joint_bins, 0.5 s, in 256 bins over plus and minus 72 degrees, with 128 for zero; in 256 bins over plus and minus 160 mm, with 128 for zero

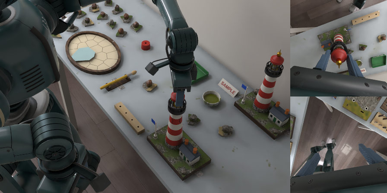R joints -7 123 19 119 -56 83 -146, 347 -332 1176, 0 0 -100, 0 -100 0, 110. L joints 98 29 -95 93 -83 89 -99, 481 107 1060, 0 1 -100, -31 95 1, 46. Torso joints 464. Base. Camera 583 -626 1850, -18 66 -73, 97 26 -1

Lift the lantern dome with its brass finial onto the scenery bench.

128 128 128 128 128 128 128 255 129 128 129 128 129 130 128 83 128 128 128 128
